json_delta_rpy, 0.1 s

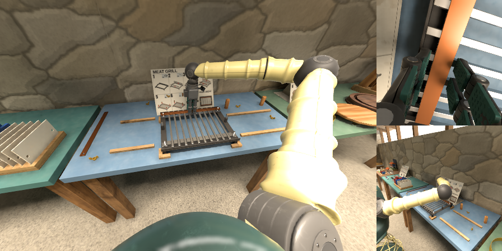R 693 -412 81, 1 2 -100, -94 35 0, 34. Base. Head -31 41. Camera 123 -45 522, 65 -39 -65, -52 -86 0

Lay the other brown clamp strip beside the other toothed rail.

{"arm": {"position": {"x": 0.5, "y": 0.9, "z": 6.0}, "grip": 0.44}}
